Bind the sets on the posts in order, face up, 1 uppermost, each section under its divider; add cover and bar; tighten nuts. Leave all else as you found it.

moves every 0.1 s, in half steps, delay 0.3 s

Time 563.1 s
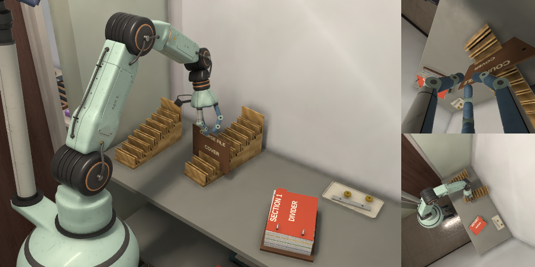C532 R507686557514596476552514584018t500483646i515509647m486509646e454584510

R500506526519518506500
R499504513512510503500
hold
hold
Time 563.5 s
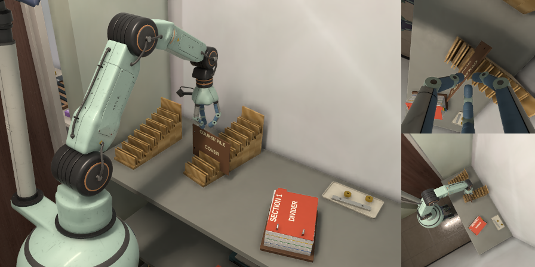C532 R505686569502600498571500571018t500483646i515509647m486509646e456584509

hold
R500522500500502500500
R500544500
R500544500
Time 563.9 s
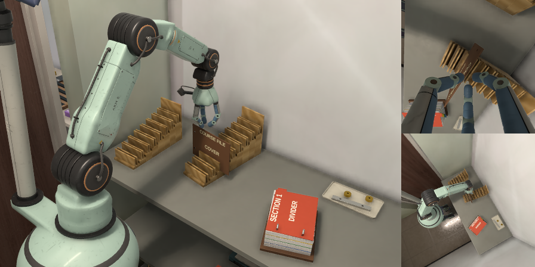C532 R504686570501600501573498569018t500483646i515509647m486509646e456584509

R500530500t500504501i495497500m503498501
R498514499
Rt500505500i495497499m504497500
R500500500t500506500i495497500m505497500
